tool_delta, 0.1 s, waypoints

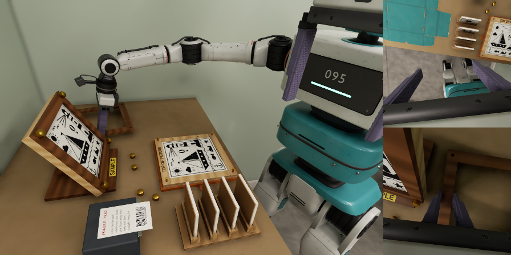R -325 487 721, -23 97 -9, -40 -1 92, 27. L 220 155 313, 0 100 0, -52 0 85, 128. Base. Camera 1391, 2 53 85, 100 -5 0

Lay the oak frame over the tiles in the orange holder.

R444504454500499499473 L499500499500500500500 B500500500
